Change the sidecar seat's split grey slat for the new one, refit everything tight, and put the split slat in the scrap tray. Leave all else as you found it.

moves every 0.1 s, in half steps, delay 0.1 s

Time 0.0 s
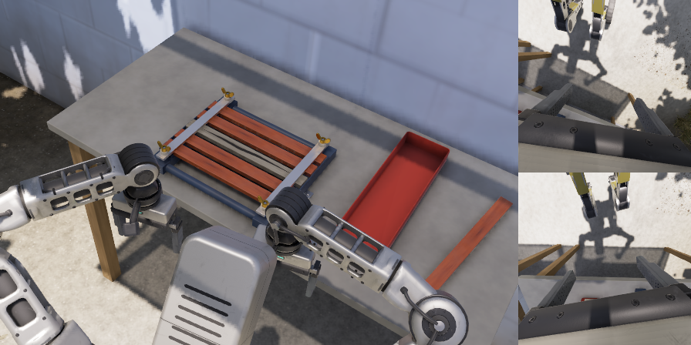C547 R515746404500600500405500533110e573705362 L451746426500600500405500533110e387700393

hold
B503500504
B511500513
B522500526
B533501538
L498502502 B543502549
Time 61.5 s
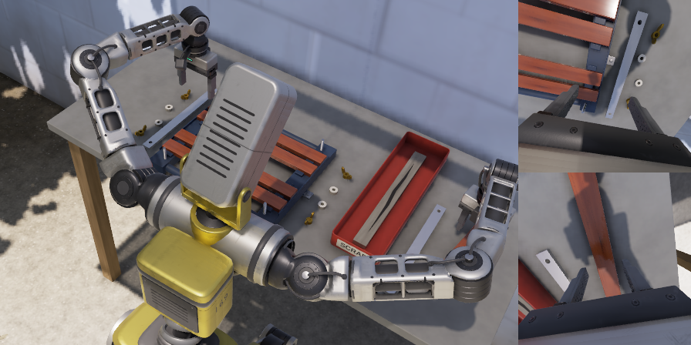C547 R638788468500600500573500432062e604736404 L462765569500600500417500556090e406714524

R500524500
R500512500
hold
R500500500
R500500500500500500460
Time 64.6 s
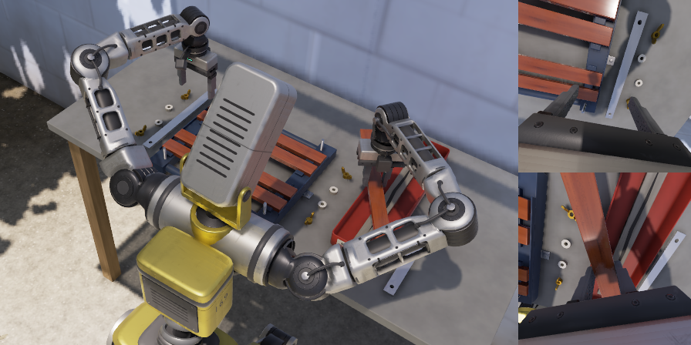C547 R575773496501600499600499502035e597721428 L462765569500600500417500556090e406714524

R383500553500458502500e453484587
R383500555500458502500
R385498553500460500500
R385500553502460500500
R385498553502460500500
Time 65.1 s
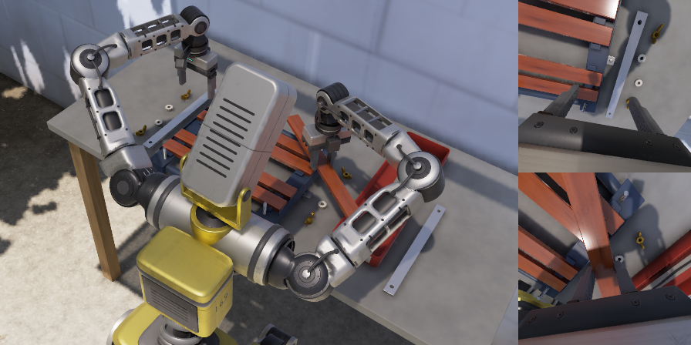C547 R543773511500600499592500540035e584717452 L462765569500600500417500556090e406714524

R385500553500460502500
R385500553500460502500
R385500553502460500500e400508562
R389500551502460500500e395510552
R410510541502468500500
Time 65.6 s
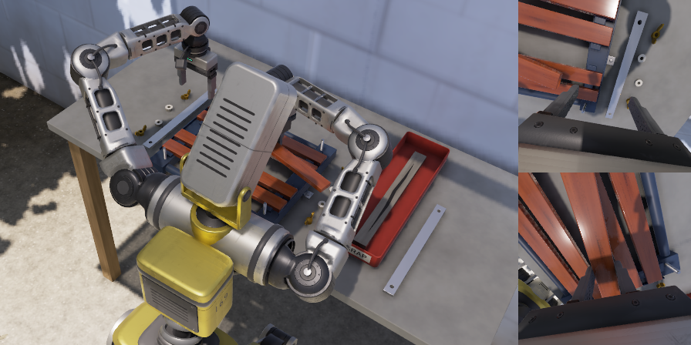C547 R511773525500600499570501572035e560719472 L462765569500600500417500556090e406714524

R436524532502478500500
R469536518502488502500
R492544506
R502536500500500500500
R502522500
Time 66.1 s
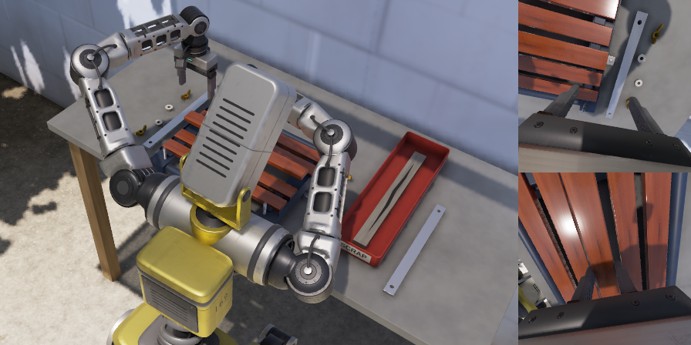C547 R496780532500600500555500583035e546724479 L462765569500600500417500556090e406714524

hold
hold
hold
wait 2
R502504500
R502510500500502500500
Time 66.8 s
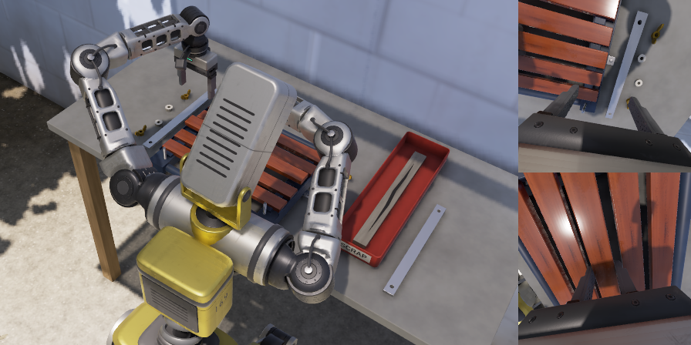C547 R496783532500600500556500583035e546726480 L462765569500600500417500556090e406714524

R502512500
R502512500
R500512500
R500512500
hold
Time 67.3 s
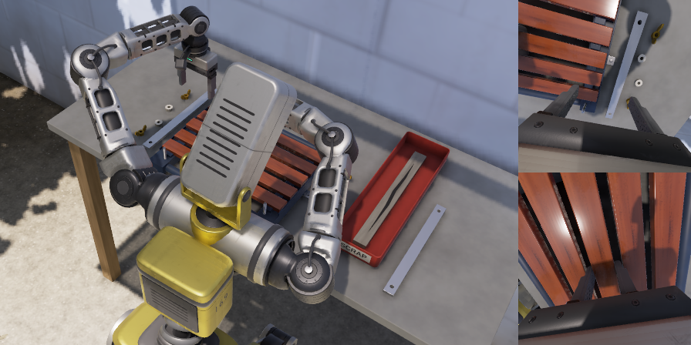C547 R497786531500600500556500583035e547727480 L462765569500600500417500556090e406714524

hold
hold
R500500500500500500510
R500500500500500500504
hold
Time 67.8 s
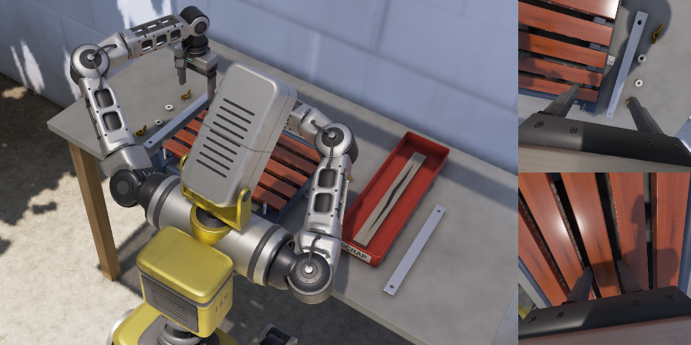C547 R496787531500600500556500583045e547727480 L462765569500600500417500556090e406714524

hold
R500488500 L498500500500500500497
R500466500 L496500500
R508446496500504500500 L492502500500500500496
R523436485500510500500 L488502501
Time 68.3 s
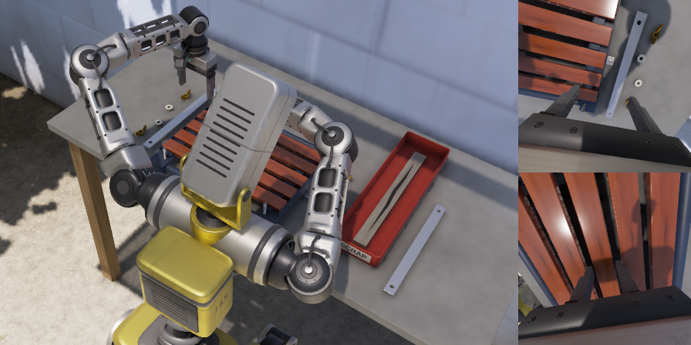C547 R497782531500600500556500583039e546726480 L461765569500600500417500556082e405714524

R552446469500520500500 L486504501500500500493
R583474451500534500500 L484504501
R605496440500542500500 L480504503500500500490
R610500433500544500500e602476428 L478504503
R610500433498546500500 L474506502500500500489
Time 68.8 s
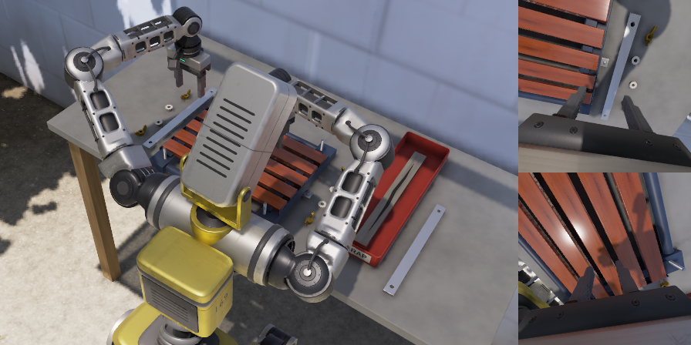C547 R516774520500600500577500564039e564718470 L457766570500600500417500556065e402716524

R610500433498546500500 L470506502
R610502433498546500500 L470508504500500500487
R610502433498546500500 L472512504
R610500435500544500503e562504402 L478516501
R610500435500544498500e552508401 L484518501
